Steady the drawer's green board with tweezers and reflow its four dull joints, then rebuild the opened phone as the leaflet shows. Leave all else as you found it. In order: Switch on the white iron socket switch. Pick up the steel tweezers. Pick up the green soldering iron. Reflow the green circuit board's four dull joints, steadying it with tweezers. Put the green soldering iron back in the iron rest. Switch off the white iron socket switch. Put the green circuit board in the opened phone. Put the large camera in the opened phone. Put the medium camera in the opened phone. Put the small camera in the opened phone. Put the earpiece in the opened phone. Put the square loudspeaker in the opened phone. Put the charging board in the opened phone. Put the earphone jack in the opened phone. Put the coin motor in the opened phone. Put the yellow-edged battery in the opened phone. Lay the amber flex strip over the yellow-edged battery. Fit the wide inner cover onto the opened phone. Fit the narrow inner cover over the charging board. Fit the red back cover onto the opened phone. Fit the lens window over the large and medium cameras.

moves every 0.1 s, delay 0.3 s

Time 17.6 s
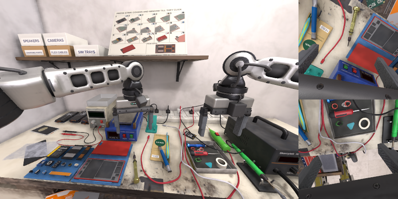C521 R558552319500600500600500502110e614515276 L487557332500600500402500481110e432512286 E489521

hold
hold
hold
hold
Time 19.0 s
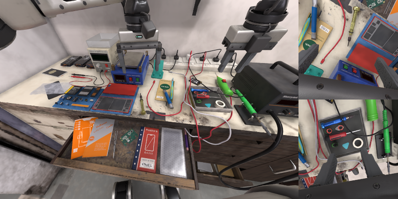C545 R573545333508599515599494486031e616507274 L492548335500600500401500486110e435503292 E492545

R537509556520511493500
R536511556520511494500
R533517555521510495500
R530522553521509495500
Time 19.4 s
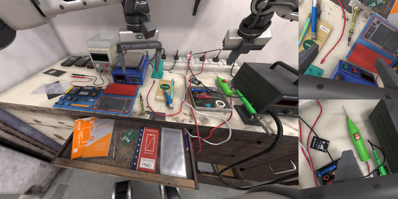C545 R589549357524590536593489465000e615508277 L492548335500600500401500486110e435503292 E492545

R528526550519508496500
R525526547515506497500
R518521537509503498500
R512514525505501499500
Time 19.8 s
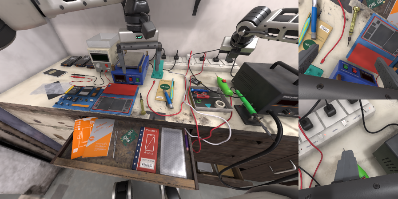C545 R603556380538574555586494449000e611512284 L492548335500600500401500486110e435503292 E492545

R506507512
hold
hold
hold
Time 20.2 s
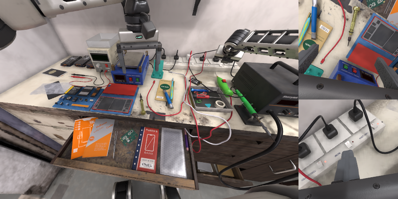C545 R612565396544565562582499443000e605517293 L492548335500600500401500486110e435503292 E492545

hold
R504503508
R509506515
R512510521
R513510522
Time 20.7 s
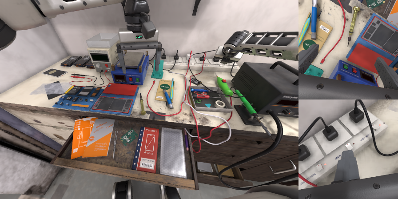C545 R612566397544564563582500443000e605518293 L492548335500600500401500486110e435503292 E492545

R510511518
R507512511
R503513505
R501512502500501500500
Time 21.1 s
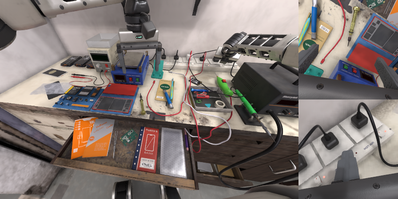C545 R617569405544564563582500443000e598522300 L492548335500600500401500486110e435503292 E492545

R500507501
R500504499
R499496498
R498489496
